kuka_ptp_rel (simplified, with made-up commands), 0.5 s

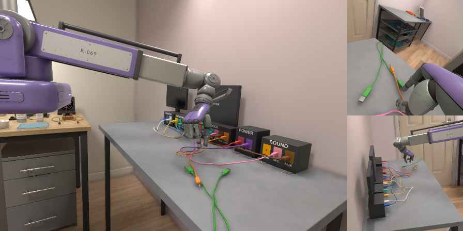R joints 11 80 134 -29 -102 149, 578 -209 78, 14 -19 -97, -91 -42 -5, 4, tips 15 31 122, 16 65 123, 6 36 87, -8 31 78, -18 32 70. Torso joints 682. Base. Camera 285 -716 248, 35 93 -14, 94 -34 5

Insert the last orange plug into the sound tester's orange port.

PTP_REL {A1 6.74, A2 -1.23, A3 8.7, A4 6.16, A5 -4.16, A6 12.50}
GRIP(4.9)
